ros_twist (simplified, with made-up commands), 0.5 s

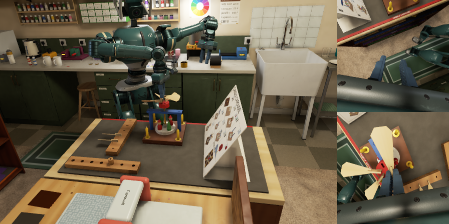R 540 -95 253, 7 0 -100, 59 -80 4, 4. L 401 272 330, 8 -31 -95, -97 -26 0, 32. Base. Camera 1513 -604 734, -77 43 -47, 50 86 -5

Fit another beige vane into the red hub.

right_twist: {linear: {x: 0.002, y: 0.061, z: -0.025}, angular: {x: 0.00, y: -0.01, z: 0.39}}
right_gripper: {position: 0.000}
left_twist: {linear: {x: 0.000, y: 0.000, z: 0.000}, angular: {x: 0.00, y: 0.00, z: 0.00}}
left_gripper: {position: 0.032}
cmd_vel: {linear: {x: 0.000, y: 0.000}, angular: {z: 0.000}}
